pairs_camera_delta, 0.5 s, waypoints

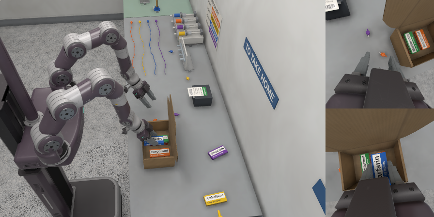R -42 155 1458, 54 51 66, 10 75 -66, 45. L -68 -37 1645, 54 71 45, -39 69 -61, 56. Base. Camera 2186, 0 -66 -75

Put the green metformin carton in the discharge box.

R: position x=+19 y=+29 z=+34 rotation rx=-0.1 ry=-0.3 rz=-0.2 grip=-2 | L: position x=+0 y=+0 z=+0 | base forward=+0 left=+0 turn_left=+0.0
